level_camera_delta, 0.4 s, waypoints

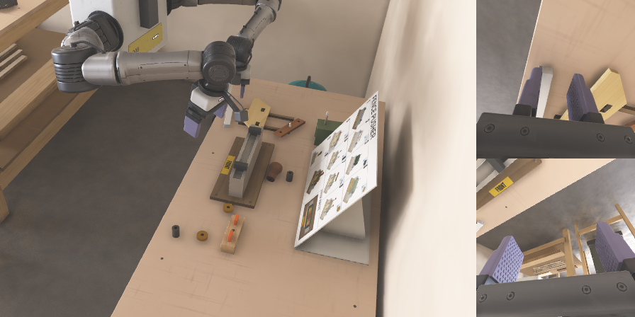R -40 700 1002, -17 98 12, -56 0 -83, 94. L 48 943 1533, 1 100 0, 100 -1 -7, 35. Base. Camera 989, 4 63 77, 100 -6 0

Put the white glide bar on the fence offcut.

R500500500 L483502449500501501500
